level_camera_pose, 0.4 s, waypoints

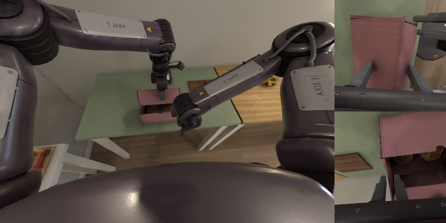R 66 485 351, -7 62 78, -100 -3 -6, 16. L -27 435 397, 0 100 0, 9 0 -100, 72. Base. Head -6 57. Camera 645, 0 84 54, 100 0 0
R516621338493562578400497494016 L493609349500600500509500400072 B500500500 E500500

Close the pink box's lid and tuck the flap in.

R529619334489580559404477513025 L493612348499600508509508401072
